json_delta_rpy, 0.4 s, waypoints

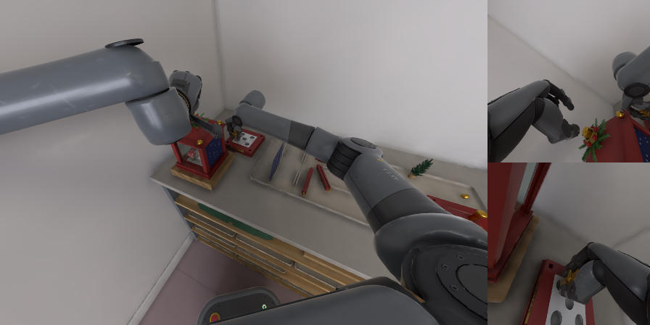R 742 -90 51, 4 -8 -100, 84 55 -1, 14, tips 16 28 124, 24 57 125, 6 60 125, -14 43 57. L 580 46 304, 69 11 -72, -72 27 -64, 17, tips 17 -23 124, 25 -69 125, 6 -44 75, -13 -40 67. Base. Camera 129 -15 516, 68 -13 -72, -18 -98 0

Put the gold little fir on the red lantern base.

{"right": {"position": {"x": 0.1, "y": -0.6, "z": -4.5}, "rotation": {"roll": -0.8, "pitch": 0.1, "yaw": 0.0}, "grip": 0.01, "thumb": {"thumb_x": 1.4, "thumb_y": 11.1, "thumb_z": -2.3}, "index": {"index_x": -0.9, "index_y": -6.0, "index_z": -2.0}, "middle": {"middle_x": 0.0, "middle_y": -4.0, "middle_z": -2.2}, "ring": {"ring_x": 0.1, "ring_y": 0.1, "ring_z": 0.0}}, "left": {"position": {"x": -0.2, "y": -0.4, "z": -0.2}, "rotation": {"roll": 0.0, "pitch": 0.2, "yaw": 0.0}, "thumb": {"thumb_x": 0.2, "thumb_y": -0.8, "thumb_z": -1.1}, "index": {"index_x": -0.2, "index_y": -0.2, "index_z": 0.0}, "middle": {"middle_x": 0.0, "middle_y": 0.0, "middle_z": 0.1}, "ring": {"ring_x": 0.0, "ring_y": 0.7, "ring_z": -0.4}}}
